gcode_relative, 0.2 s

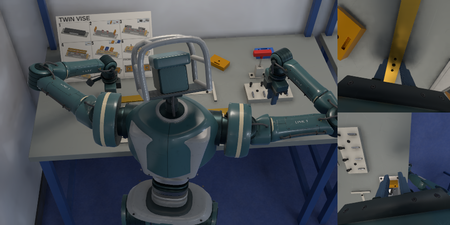R 338 -362 172, -2 -1 -100, -93 -36 2, 24. L 417 304 14, 0 0 -100, 97 23 0, 34. Base. Camera -848 -90 1409, 65 7 -75, 11 -99 -1

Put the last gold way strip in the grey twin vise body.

T2 G91 G1 X0.0 Y-0.8 Z3.3 A0.0 B0.0 C0.0 S22.9
